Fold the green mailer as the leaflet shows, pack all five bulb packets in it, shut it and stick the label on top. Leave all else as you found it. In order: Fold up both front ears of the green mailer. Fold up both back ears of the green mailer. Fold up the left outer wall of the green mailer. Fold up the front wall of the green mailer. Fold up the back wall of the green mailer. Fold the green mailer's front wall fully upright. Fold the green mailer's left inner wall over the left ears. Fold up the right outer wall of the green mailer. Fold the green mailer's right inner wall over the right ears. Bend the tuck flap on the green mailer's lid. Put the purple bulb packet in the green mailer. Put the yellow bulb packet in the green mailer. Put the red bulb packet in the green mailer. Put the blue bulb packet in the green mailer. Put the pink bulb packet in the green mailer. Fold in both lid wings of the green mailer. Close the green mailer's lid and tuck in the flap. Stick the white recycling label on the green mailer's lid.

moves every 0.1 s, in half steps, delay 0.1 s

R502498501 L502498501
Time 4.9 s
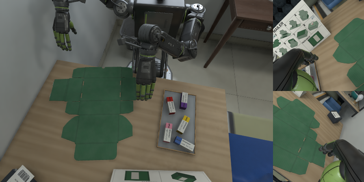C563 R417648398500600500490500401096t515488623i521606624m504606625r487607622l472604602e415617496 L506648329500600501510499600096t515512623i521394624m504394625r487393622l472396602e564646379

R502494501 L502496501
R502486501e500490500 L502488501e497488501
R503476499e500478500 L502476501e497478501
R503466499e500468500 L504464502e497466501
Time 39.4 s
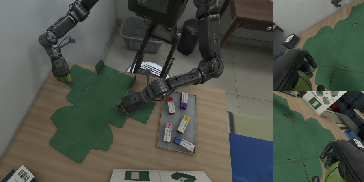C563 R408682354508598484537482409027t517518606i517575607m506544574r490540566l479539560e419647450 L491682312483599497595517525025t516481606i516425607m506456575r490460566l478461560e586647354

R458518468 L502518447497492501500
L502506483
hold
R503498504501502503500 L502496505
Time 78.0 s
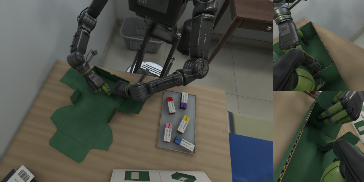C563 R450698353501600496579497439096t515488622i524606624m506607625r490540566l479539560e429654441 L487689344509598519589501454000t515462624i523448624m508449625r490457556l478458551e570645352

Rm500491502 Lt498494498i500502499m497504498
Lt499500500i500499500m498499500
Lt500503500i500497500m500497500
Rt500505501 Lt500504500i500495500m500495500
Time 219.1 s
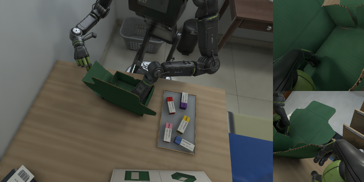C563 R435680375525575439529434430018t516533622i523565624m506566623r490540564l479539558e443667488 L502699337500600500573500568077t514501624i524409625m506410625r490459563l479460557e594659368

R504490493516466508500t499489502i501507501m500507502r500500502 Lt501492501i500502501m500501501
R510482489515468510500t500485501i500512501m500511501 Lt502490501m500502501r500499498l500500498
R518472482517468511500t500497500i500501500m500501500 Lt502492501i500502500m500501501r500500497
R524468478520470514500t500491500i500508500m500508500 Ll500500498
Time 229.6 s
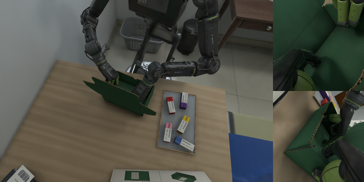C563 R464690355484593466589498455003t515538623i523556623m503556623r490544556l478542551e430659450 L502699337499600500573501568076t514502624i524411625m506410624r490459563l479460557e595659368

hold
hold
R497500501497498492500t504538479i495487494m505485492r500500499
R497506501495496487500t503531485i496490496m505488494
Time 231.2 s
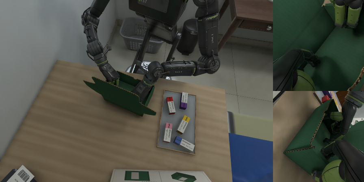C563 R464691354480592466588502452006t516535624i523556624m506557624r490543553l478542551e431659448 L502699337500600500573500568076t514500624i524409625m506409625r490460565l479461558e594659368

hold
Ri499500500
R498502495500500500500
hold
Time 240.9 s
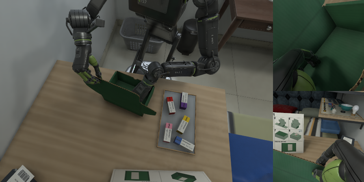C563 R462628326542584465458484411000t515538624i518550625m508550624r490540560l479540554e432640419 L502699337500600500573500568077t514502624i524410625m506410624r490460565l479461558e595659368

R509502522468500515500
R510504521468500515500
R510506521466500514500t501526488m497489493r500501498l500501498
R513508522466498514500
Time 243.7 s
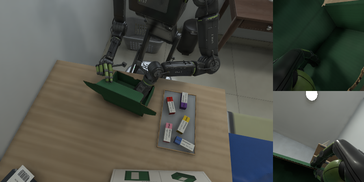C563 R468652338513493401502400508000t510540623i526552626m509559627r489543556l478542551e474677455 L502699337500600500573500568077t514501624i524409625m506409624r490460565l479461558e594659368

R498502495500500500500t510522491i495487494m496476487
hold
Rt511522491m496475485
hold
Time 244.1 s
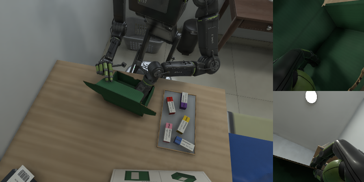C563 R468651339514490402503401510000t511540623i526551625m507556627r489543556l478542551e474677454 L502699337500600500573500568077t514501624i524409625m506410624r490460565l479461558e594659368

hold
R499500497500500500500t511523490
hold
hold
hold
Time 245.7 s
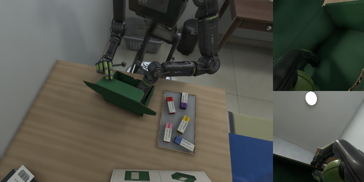C563 R468650339515488402504401512005t514536624i526554626m508558626r489543556l478542551e474677454 L502699337500600500573500568077t514501624i524409625m506410624r490460565l479461558e594659368

Rt501495500i497514498m498510498r500498507l500499504
Ri496508499l500499503
Rm498500499
Ri498500500r500500502l501500502
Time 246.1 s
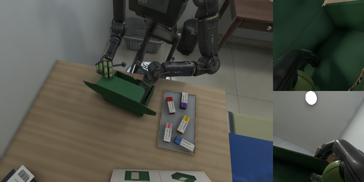C563 R468650339515489402503401512029t515528624i523572624m506572625r490541563l478539555e474677454 L502699337500600500573500568077t514501624i524409625m506410624r490460565l479461558e594659368

Ri500496501m499496500r500500502l501500502
Ri501494501m500495500
Ri501494501m500494500r500500502l500500502
Ri501494500m500494499
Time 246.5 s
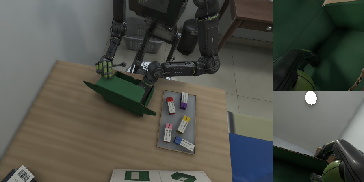C563 R468650339515489402503401512026t515528624i523569625m505570625r490541565l479539558e474677454 L502699337500600500573500568077t514501624i524409625m506410624r490460565l479461558e594659368

Ri500495500m500494499l500500502
Ri500496500m501495499
Ri500497500
Rm501496500
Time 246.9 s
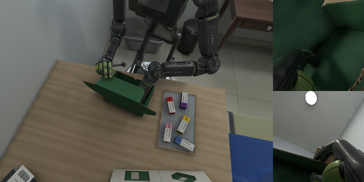C563 R468650339515489402503401512022t515528624i524565626m506566625r490541566l478539560e474677454 L502699337500600500573500568077t514501624i524409625m506410624r490460565l479461558e594659368

hold
hold
hold
R497534492515502496500t500492500i500508499m500506499 L511544505
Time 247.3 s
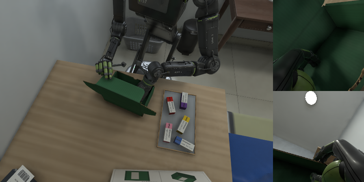C563 R468650339514489402503401512021t515528624i524564626m507565626r490541566l478539560e474677454 L502699337500600500573500568077t514501624i524409625m506410624r490460565l479461558e594659368

R494558490529504492500t500494500i500507499m499505499 L513554504
R496530509532502489500t500490500i500514499m499510498 L515558505
R499482533529500487500t500495500i500506500m499502498 L515558505501498498500
R498506486494500504500t500492500i500508500m499506498 L500502496500500500500
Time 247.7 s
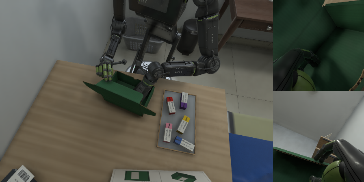C563 R467655342513508401497400492043t515519624i524576625m506578625r490541566l478539560e472678463 L502699337499600500573500568077t514502624i524409625m506410624r490460565l479461558e594659368

Rm499505499
R501512476 Ll500500501
Ri500501501 L502504501
Rm501498501 Lt500499500
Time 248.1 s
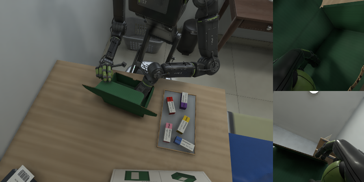C563 R467657338513500401500400500053t515514624i524581625m505584624r490541566l478539560e474677457 L502698336499600500573500568074t515499625i524409625m507410625r490460565l478461558e594659368

Rm501497501
Ri499498500m501495501
R500500500t500499500i499499500m500496500
R496484512506496496500m500496500
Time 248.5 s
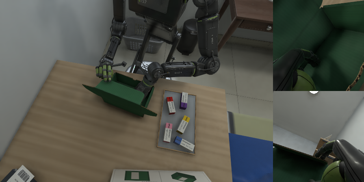C563 R467657338513500401500400500053t515514624i524581626m506583625r490541566l478539560e474677457 L502698336499600500573500568074t515498625i524409625m506410625r490460565l478461559e594659368

R490464529515490492500t500498500i500501500m500498500
R487452540519486489500i500502500
R486450542519486489500t500498501
R479450543520486487500m500499500
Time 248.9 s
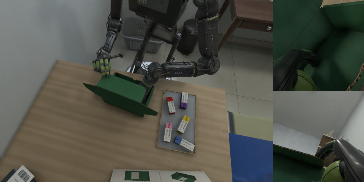C563 R465649345522512403494401487056t515512624i523582626m506582625r490541566l478539560e462677467 L502698336499600500573500568074t515498625i524409625m506410625r490460565l478461559e594659368

R472448544521488488500t500499500 Lt500499500m500499500
R456448548522488487500m500501500 L503498504
R444450550525490486500 L503488504t500498500i500502500m500501500r500500501l501500501
R446464547524494483500 L504464502500498500500t500497500i500503500m500503500
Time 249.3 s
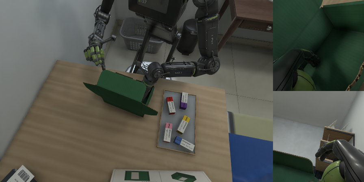C563 R458640354531524408487405471056t515511624i523582626m506582625r490541566l478539560e446671475 L502698336500600500573500568073t515497624i524409625m506409625r490460565l478461559e594659368

R458482539521500479500m500501500 L504438502500496500500t500494500i500504500m500505500r500499498l501499498
R474498530519506476500 L505426503500496500500t500498500m500502500r500500501l500499500
R486504520518510473500 L506426501t500497500i500502500m500502500r500500501
R490510515516514472500 L511434501i500502500m500502500l500500502
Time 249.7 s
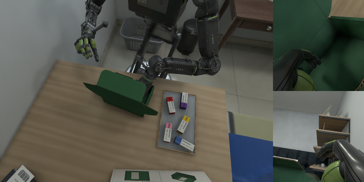C563 R450637361535533412472414457057t515511624i523582626m506583625r490541566l478539560e432661485 L502686336500600500572500570065t515493624i524413625m506413625r490460565l479460558e594657365

R493516514516514472500 L519442503498500499500t500497500i500502500r500500499l500501500
R493518514517514470500 L535458506496512500500t500498500i500502500m500502500r500500499l500501500
R494518517515516470500 L552476512493526501500t500496500i500502500m500502500
R494518517516516472500 L567488513491534500500t500499500r500500501
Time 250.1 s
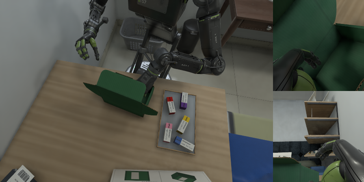C563 R448642365533537413447431451057t515511624i523582626m506583625r490541566l478539560e440664490 L509675337499600497578502563060t515490624i524415625m506415625r490460565l478461559e601651362

R495518515516514472500 L573494514490534502500t500497500i500502500m500502500r499500500
R493520514516514472500 L574496512492534503500t499500500r500500501
R492520516516514472500 L572496513493536501500t500496500i500502500m500502500r500500499
R492520516516514472500 L572494513491536500500t500499500r501500500
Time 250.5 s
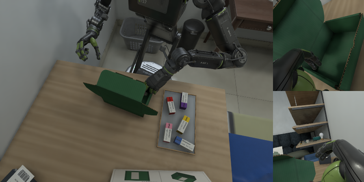C563 R446646368532540414429450450057t515511624i523582626m506583625r490541566l478539560e446667492 L525674340497599490591507541056t515488624i524417625m506417625r490460566l478461559e622639367

R490520515517514470500e521508504 L572494513490534502500t500496500i500502500m500502500r500500499
R490520515517514470500e517506502 L571496511492534503500t500501500r500500501
R490520515516514472500e518508500 L570500508493534501500t499500500
R490520515516514472500e518510495 L570504503493534501500t500501500i500501500
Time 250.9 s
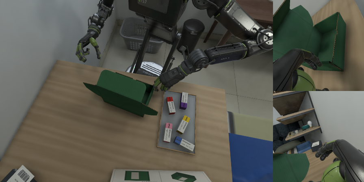C563 R445651371532543416417470453057t515511624i523582626m506583625r490541566l478539560e449668493 L538673342493599485598510518053t515486625i524419625m506419625r490460566l478461559e636623371

R490520515516514472500e516508495 L572506500493532501500t500501500i500499500m500499500
R491518513514512476500e513506493 L570508490496528500500
R492514512511510479500e508506493 L567512482498524499500t500501500i500499500
R493512510510508480500e506506492 L567516477500522500500t500502500i500499500m500499500
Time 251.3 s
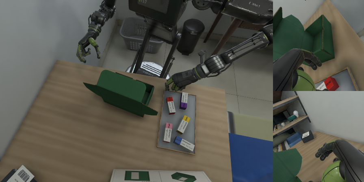C563 R443655374533546418409492459057t515511624i523582626m506583625r490541566l478539560e453670492 L554675340490598483599510496054t515487625i524418625m506418625r490460566l478461559e643599374

R496508507508506488500e504504493 L574520472500524500500m500499500
Re502500496 L581524467500526500500
R500500500501500498500 L557518475501520503500
L522506491
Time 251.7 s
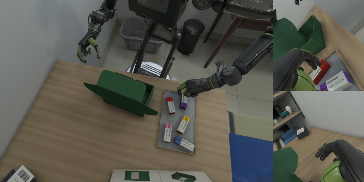C563 R443656375533547418407500462057t515511624i523582626m506583625r490541566l478539560e454671491 L570680334487598485597510479056t515489624i524418625m506417625r490460566l478461559e643593376

hold
hold
R496500503
hold
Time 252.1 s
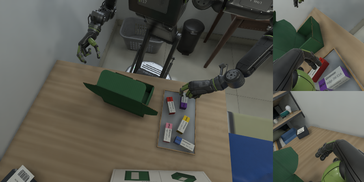C563 R442656375534547418407501462057t515511624i523582626m506583625r490541566l478539560e454671491 L571680334486598486597511477057t515489624i524418625m506417625r490460566l478461559e643593376

L498496504
L500496504
hold
hold
L496504500
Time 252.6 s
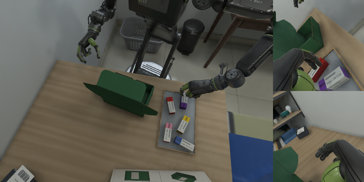C563 R442656375534547418407500462057t515511624i523582626m506583625r490541566l478539560e454671491 L571680334486598486597511477057t515489624i524418625m506417625r490460566l478461559e643593376

L488534496498500499500
L482566491
L486572493
L494560499
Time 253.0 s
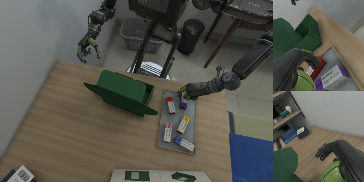C563 R442656375534547418407500462057t515511624i523582626m506583625r490541566l478539560e454671491 L569687333486598485597511477057t515489624i524418625m506417625r490460566l478461559e643601375

L499534502
hold
hold
Lt500494500i500506500m500506500
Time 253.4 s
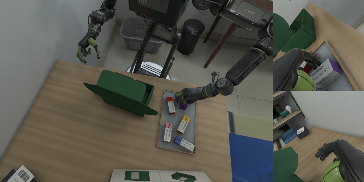C563 R442656375534547418407500462057t515511624i523582626m506583625r490541566l478539560e454671491 L569696333486598485597510477057t515489624i524418625m506417625r490460566l478461559e642608374

Lt500488500i500512500m500512500
Lt500488500i500512500m500512500
Lt500489500i500512500m500512500
Lt500491500i500505500m500505500
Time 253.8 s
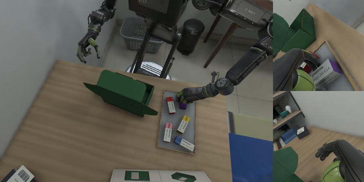C563 R442656375534547418407500462057t515511624i523582626m506583625r490541566l478539560e454671491 L569696333486598485597510477034t515478625i524429625m506429625r490460566l478461559e642608374

Lt500497500i500505500m500505500
Lt501497499i500501499m500502499r500500499
Lt501491497i499504499m500504498r500500497l501499498
Lt501486496i499506498m500506497
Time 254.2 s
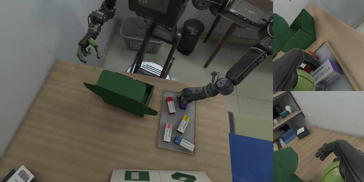C563 R442656375534547418407500462057t515511624i523582626m506583625r490541566l478539560e454671491 L569696333486598485597510477029t515477625i524432625m506432626r490460566l479461559e642608374

Lr500500497l501499497
Lt501486497i499508498m500507498r500500497
Lr500500497l500500498
Lr500500497l500500498
L497490501r500500497l500500498
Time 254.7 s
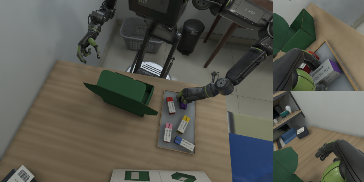C563 R442656375534547418407500462057t515511624i523582626m506583625r490541566l478539560e454671491 L569696333486598485597510477027t515475624i524433625m507433625r490460562l479460556e642608374

L497454501
L496418503r500499497l500499498
L482408509
L463422520
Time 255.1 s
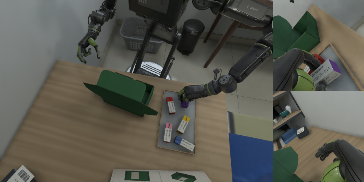C563 R442656375534547418407500462057t515511624i523582626m506583625r490541566l478539560e454671491 L569687333486598485597510477027t515475624i524433625m507433625r490460559l479460554e643601375

L437444529500502500500r499499499l500499498
L414462533500504500500
L400476535e480578477
L395482528500502500500i499507499r500499499e467596468
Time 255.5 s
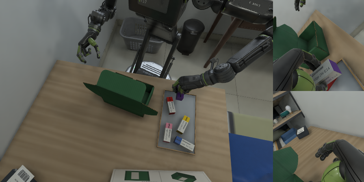C563 R442657375534547418407501462057t515511624i523582626m506583625r490541566l478539560e454671491 L553674339486598485596510475027t515475624i524433625m507433625r490458557l478458551e641605373

L394488521500502500500e451600460
L399494515500502500500
L399496510
L397498509500502500500
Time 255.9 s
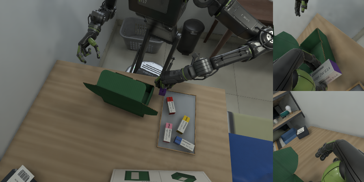C563 R442656375534547418407500462057t515511624i523582626m506583625r490541566l478539560e454671491 L534672342486598486596510474027t515475624i524433626m507433625r490458556l478458551e633621366

L395498508
L395498508499502502500
L397498509499504502500
L397498509
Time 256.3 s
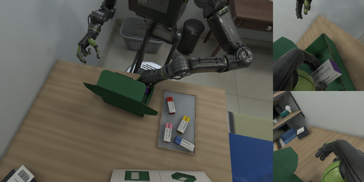C563 R442657375534547418407501462057t515511624i523582626m506583625r490541566l478539560e454671491 L509672344486598486596510472027t515475624i523433626m507433625r490458556l478458551e607639356

L397498509498502499500
L400500508498502499500
L414512507499502502500
L433528505499502502500
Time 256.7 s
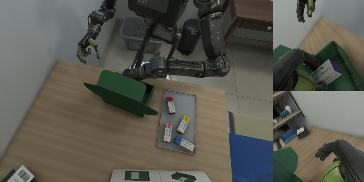C563 R442657375534547418407501462057t515511624i523582626m506583625r490541566l478539560e454671491 L489673345486598486595509471027t515475624i523433626m507433625r490458556l478458551e590643352

L460550500
L482566496
L496574494
L500568496
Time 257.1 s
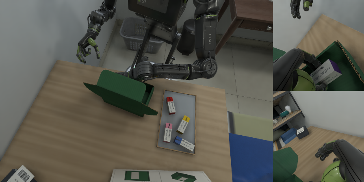C563 R442657375534547418407501462057t515511624i523582626m506583625r490541566l478539560e454671491 L479683345486598486595509470027t515475624i523433626m507433625r490458556l478458551e581647354

L501554498
L502538501t500490498i500505499m499505499r500499500
L502518501t500496500i500502500m500502500r500499500
L502504501t500501500i500499500m500499500r500501500
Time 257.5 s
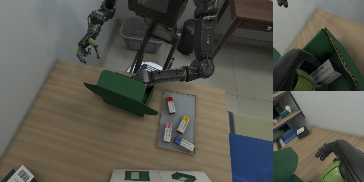C563 R442657375534547418407501462057t515511624i523582626m506583625r490541566l478539560e454671491 L479696344486598486595510470028t515475624i524433626m506433625r490457556l478458551e581652357

Lt500503500i500497500m500497500r500501500
Lt500505500i500495500m500495500
hold
Lt500502500i500496500r500501502l500501502
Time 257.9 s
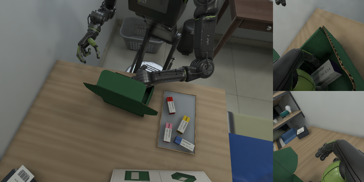C563 R442657375534547418407501462057t515511624i523582626m506583625r490541566l478539560e454671491 L479696344485598486595510470034t515478625i524430626m506430625r490458556l478458551e581652357

Lm500499500r500501504l500501503
Ll501503504
Lm500499500r500501506l501501505
hold
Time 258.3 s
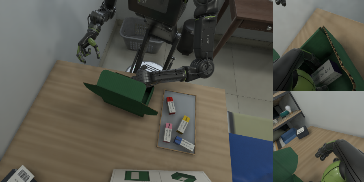C563 R442657375534547418407501462057t515511624i523582626m506583625r490541566l478539560e454671491 L479696344485598486595510470039t515480625i524426626m507427626r490459560l478460554e581652357

Lr500500504l500500503
Lr500500502
Lr500500502l500500502
hold
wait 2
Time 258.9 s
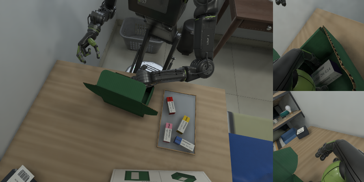C563 R442657375534547418407501462057t515511624i523582626m506583625r490541566l478539560e454671491 L479696344485598486595510470039t515480625i524426626m507426626r490460566l478461559e581652357

L502498501
L504498502
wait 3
L502466501m500499500
L502432501t500505500i500495500m500495500
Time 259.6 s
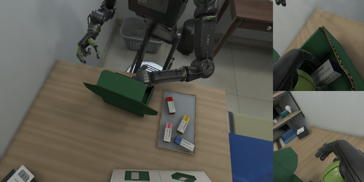C563 R442657375534547418407501462057t515511624i523582626m506583625r490541566l478539560e454671491 L479696344485598486595510470039t515480625i524426626m507426626r490460566l478461559e581652357

L504410504
L512410508
L531422500500502500500t500503500i500497500m500497500
L554446486500504500500
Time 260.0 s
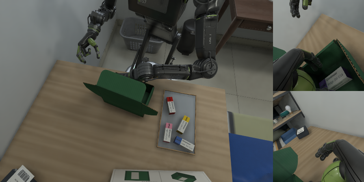C563 R442657375534547418407501462057t515511624i523582626m506583625r490541566l478539560e454671491 L480680345485598486595510470048t515485625i524422626m507422626r490460566l478461559e582646353

L578470474500506500500
L597488466500508500500
L606498461501508498500
L605498460503508499500
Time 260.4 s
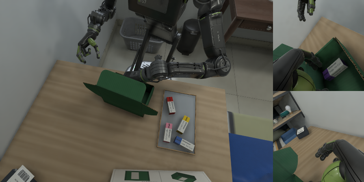C563 R442657375534547418408501462057t515511624i523582626m506583625r490541566l478539560e454671491 L495672340484598486593510466052t515486625i524420626m507420626r490460566l478461559e596641352

L603498459502508501500
L603498459500508500500
L603498459499508497500
L601500459501508498500
